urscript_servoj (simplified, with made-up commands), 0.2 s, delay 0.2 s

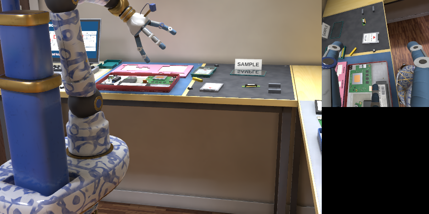R joints -3 -17 9 117 -43 73 -136, 390 -97 972, 29 -64 -71, -84 18 -51, 142, tips 0 -82 147, 71 41 147, -71 41 147. Torso joints 280. Base. Camera -1002 -907 1261, 82 48 -31, 50 -87 -3
servoj([-0.0462, -0.2893, 0.1550, 2.0407, -0.7558, 1.2750, -2.3705])
rq_move(0)
set_thumb([0.000, -0.082, 0.147])
set_index([0.071, 0.041, 0.147])
set_middle([-0.071, 0.041, 0.147])
set_torso([0.280])
set_base([0.000, 0.000, 0.0000])

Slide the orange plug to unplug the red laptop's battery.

servoj([-0.0648, -0.2920, 0.0683, 1.9640, -0.5013, 1.0737, -2.2563])
